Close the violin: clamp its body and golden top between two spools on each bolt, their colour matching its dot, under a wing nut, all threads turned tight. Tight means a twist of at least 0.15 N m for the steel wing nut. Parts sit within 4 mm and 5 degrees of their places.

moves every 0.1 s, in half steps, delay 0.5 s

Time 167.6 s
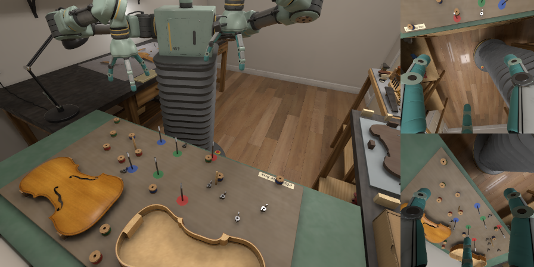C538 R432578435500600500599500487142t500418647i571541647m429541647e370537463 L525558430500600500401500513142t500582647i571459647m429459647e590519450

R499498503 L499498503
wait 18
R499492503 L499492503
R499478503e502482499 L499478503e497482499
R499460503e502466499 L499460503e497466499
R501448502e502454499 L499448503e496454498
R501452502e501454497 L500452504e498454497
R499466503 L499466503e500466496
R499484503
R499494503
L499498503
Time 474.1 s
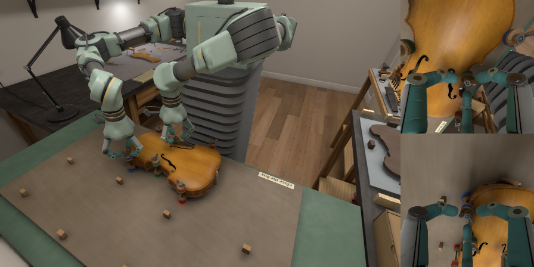C538 R436620375500600499574500568037t500474632i523513632m477514632e404552438 L476620396500600500440500580037t500527633i522486632m477486633e528525364

R503496501498340501500 L502498503500340500500e511538491
R504498502500338500500 L501498502500340500500
R504494502500338500500e507478491 L503496501500340500500
R501498502500338500500 L503498501500340500500
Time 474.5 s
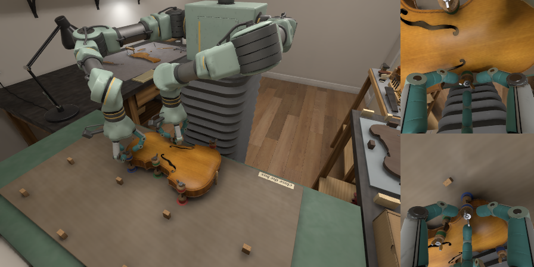C538 R436620375500600500496500600037t500474632i523513632m477514632e405546437 L476620396500600500400500506037t500527633i522486632m477486633e530531362

R502500503500340500500 L503500501500338500500
R503496501500340500500 L503496501500338500500
R503496501498340501500 L501498502500340500500
R503496501498340501500 L503498501500340500500
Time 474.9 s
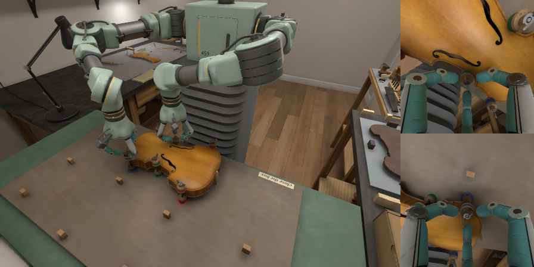C538 R436620375500600500421500562037t500474632i523513632m477514632e405542436 L476620396500600500430500428037t500527633i522486632m477486633e532536361

R501496502500346500500t500503500i497498500m502498500 L503498501500346500500t500496500i498502500m503502500
R501498502500386500500t500504500i496498500m504497500 L503500501500386500500t500495500i496503500m504503500
R501500502500438500500t500504500i496498500 L501500502500438500500t500495500m504503500
R501500502500480500500t500503500i496498500m504498500 L501500502500480500500t500496500i496502500m504503500
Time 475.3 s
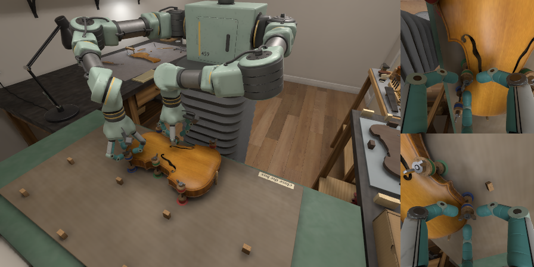C538 R436620375500600500402500480037t500474632i523513632m477514632e406538435 L476620396500600500510500401037t500527633i522486632m477486633e534544360

R502500503500502500500t500503500i496497500m504498500 L502500503500502500500i496502500m504503500
R502500503500508500500t500503500i496497500m504498500 L502500503500508500500t500497500i496502500m505502500
Rt500498500i496497500m504498500 Lt500497500i496503500m505502500
R503498501i496498500m504498500 Lt500496500i496503500m505502500
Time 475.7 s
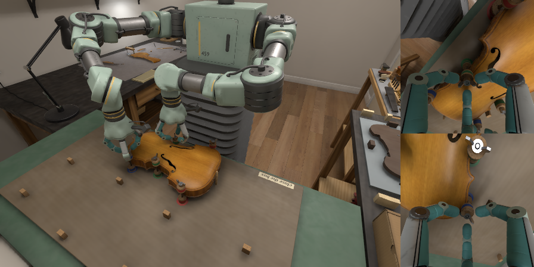C538 R436620375500600500442500418032t500476632i521512633m479512632e407535434 L476620396500600500576500434031t500523633i520488632m480488633e536552360

Ri496498500m504498500 Lt500501500i496503500m504503500
Ri496498500m504498500 Li496502500m504503500
Ri496498500m504498500 Li499500500m505503500
Ri496498500m504498500 Lt500497498i496501497m504502497
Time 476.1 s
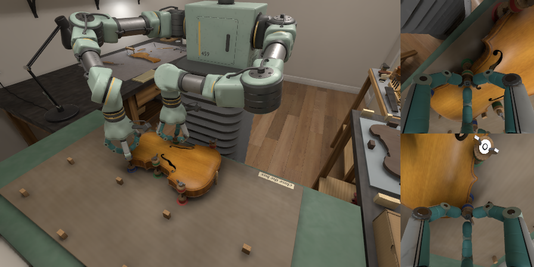C538 R436621376500600500444500417023t500479633i516509633m483510632e407535434 L476621396500600500577500436021t500519633i516491632m484491633e536553360

R501496502500518500500t500502500i499500500m500499500 L503498501500518500500t500491496i490505493m509505492
R501498502500562500500t500505499i496498497m504498497 L503498501500562500500t500487493i485507488m513508487
R502498503500608500500t500510495i489494491m510494491 L503496501500608500500m513508489
R502498503500640500500t500515491i483490484m517490485 L502496499498640501500t500490494i485507488m515509488e488448500
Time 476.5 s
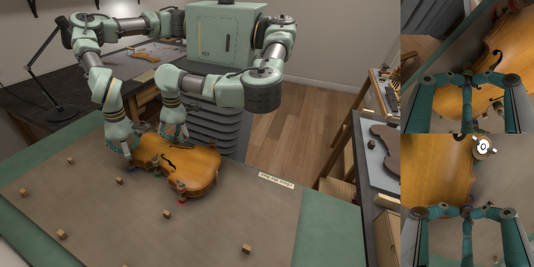C538 R436621375500600500443500418019t500476632i512507633m488507632e407535434 L476621396500600500576500435015t500519633i513493633m488493633e536553360

R503496501500654500500t500515490i482490483m517490484 L502494499498654501500t500489493i484508487m516510486
R503496501500660500500t500514491i481489483m517490485 L502494499498660501500t500488491i482509484m518511484
R505496501500662500500 L500494500500662500500
R505496501500662500500i482489484 L500494500500662500500
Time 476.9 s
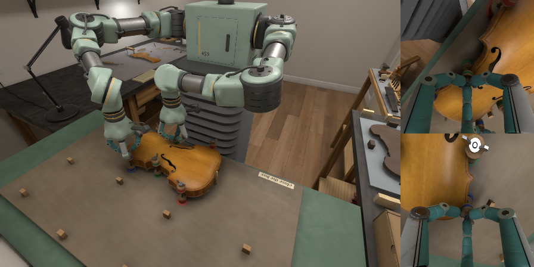C538 R436621375500600500431500428015t500478633i511506633m489507632e407536434 L476621396500600500565500424010t500515631i511495632m490494632e536552360

R503496501500662500500 L500494500500662500500i482508485
R503496501499662498500 L500494500498662501500
R503496501499662498500 L500494500498662501500
R503496501499662498500e499538503 L500492500498662501500
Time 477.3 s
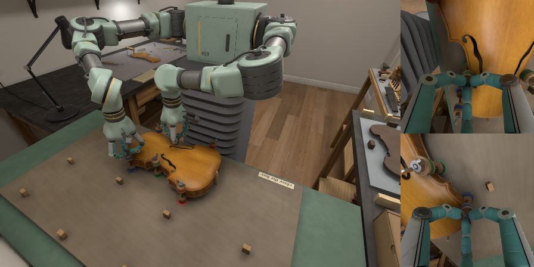C538 R436621375500600500400500501012t500482631i510506632m489504631e406538435 L476621396500600500489500401009t500514631i511496632m490494632e534544360

R502496499500662500500 L498492501500662500500
R502496499500662500500 L498494501500662500500
R502496499500662500500 L499492503500662500500
R500496500500662500500 L499492503499662503500
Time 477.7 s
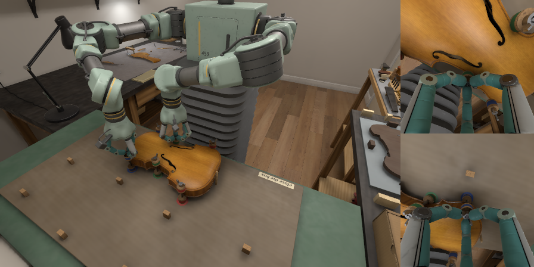C538 R436621376500600500437500577012t500482631i510506632m489504631e405542436 L476621396500600500417500445009t500514631i511496632m490494632e532537361

R500496500499662498500 L499492503499662503500
R500496500500662500500 L499492503499662503500
R501496502500662500500 L502492503498662501500
R501496502500662500500 L502492503500662500500
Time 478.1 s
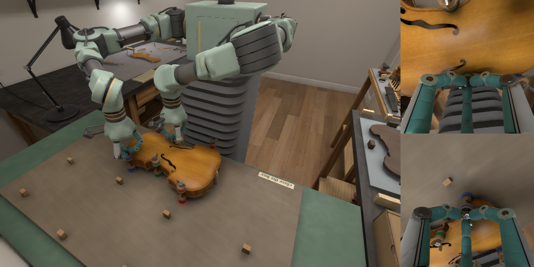C538 R436621376500600500518500598012t500482631i510506632m489504631e405547437 L476621396501600500404500528009t500514631i511496632m490494632e529531362

R499496503500662500500 L502492503500662500500
R499494503500662500500 L502492503500662500500
R499494503500662500500 L502492503500662500500
R500494504500664500500 L504492502500662500500
